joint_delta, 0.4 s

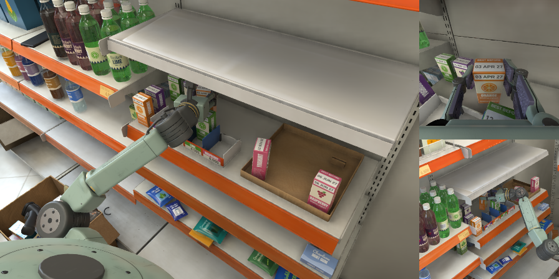R joints -63 98 55 114 128 66 -52, 840 37 900, 98 -7 -20, -7 -100 0, 51. Torso joints 281. Base. Camera 70 -172 1417, 72 19 -67, 22 -97 -4

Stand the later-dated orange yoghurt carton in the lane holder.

R423442443443234397794498 B500500500
